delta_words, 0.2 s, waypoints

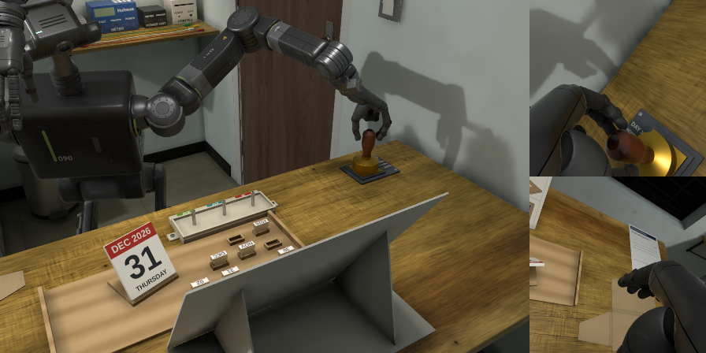R -424 332 766, 0 100 0, 12 0 -99, 96, tips 15 -12 123, 21 106 124, 4 106 125, -13 107 122, -28 104 102. L 267 543 1087, 0 100 0, -99 0 -15, 39, tips 15 -20 124, 24 -74 125, 6 -74 126, -10 -40 65, -22 -40 58. Base. Camera 1475, 0 52 85, 100 0 0

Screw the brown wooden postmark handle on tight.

R right 1 tipaway 0 L right 1 away 1 ccw 27 open 1t499500500i500500500m500500500r500500500l501500500 B500500500
